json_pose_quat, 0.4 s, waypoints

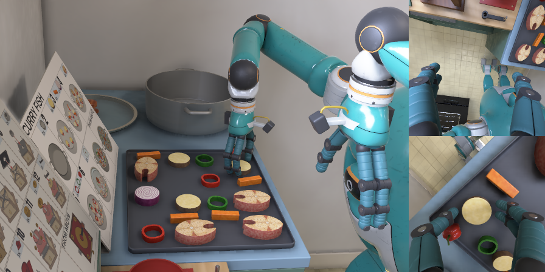R 346 -239 27, -8 6 -100, 69 73 -1, 67, tips 0 -43 146, 12 41 146, -12 42 146. L 376 244 264, 0 0 -100, 0 -100 0, 126, tips 0 75 145, 12 -74 147, -12 -74 147. Base. Camera 776 783 651, -27 -85 -45, -96 26 8
{"right": {"position": [0.346, -0.239, 0.027], "rotation": [0.048, -0.370, -0.928, -0.012], "gripper": 0.067, "thumb": [0.000, -0.043, 0.146], "index": [0.012, 0.041, 0.146], "middle": [-0.012, 0.042, 0.146]}, "left": {"position": [0.376, 0.244, 0.264], "rotation": [0.001, 1.000, 0.001, 0.000], "gripper": 0.126, "thumb": [0.000, 0.075, 0.145], "index": [0.012, -0.074, 0.147], "middle": [-0.012, -0.074, 0.147]}, "base": [0.000, 0.000, 0.000]}

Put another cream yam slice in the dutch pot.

{"right": {"position": [0.346, -0.239, 0.024], "rotation": [0.046, -0.371, -0.928, -0.012], "gripper": 0.066, "thumb": [0.000, -0.041, 0.146], "index": [0.012, 0.039, 0.147], "middle": [-0.012, 0.040, 0.147]}}
